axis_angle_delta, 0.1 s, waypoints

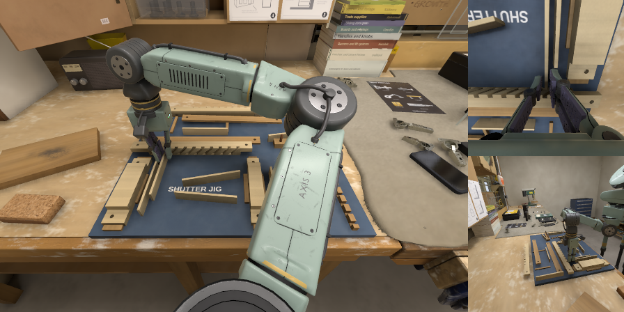R 647 198 50, 0 0 -100, -1 100 0, 14. Base. Head 0 44. Camera 238 0 432, 72 0 -69, 0 -100 0

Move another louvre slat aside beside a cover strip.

position: 0.0 0.0 0.0; rotation: -0.05 -0.96 0.26 0.3; gripper: 0.0
base: 0.0 0.0 0.0
head: 0.1 0.0
